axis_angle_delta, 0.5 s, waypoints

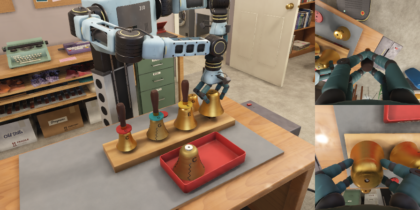R 505 12 124, -1 -1 -100, -34 -94 1, 51, tips 18 -35 119, 19 32 116, -19 29 115, -19 -31 116. L 408 217 249, 0 0 -100, -9 100 0, 0, tips 19 4 130, 19 -5 131, -19 -4 130, -19 5 130. Base. Camera 946 -747 599, -61 62 -49, 74 67 -6

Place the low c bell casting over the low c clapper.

right position: 0.0 0.0 -1.3; rotation: 0.73 -0.66 0.14 0.1; gripper: 3.6; thumb: 0.0 1.1 -0.3; index: 0.0 -1.8 -0.7; middle: 0.0 -1.6 -0.7; ring: 0.0 1.7 -0.8
left position: 0.0 0.0 0.0; thumb: -0.1 -3.0 -2.3; index: 0.0 4.2 -4.0; middle: 0.0 4.1 -3.8; ring: 0.0 -4.1 -3.8
base: 0.0 0.0 0.0
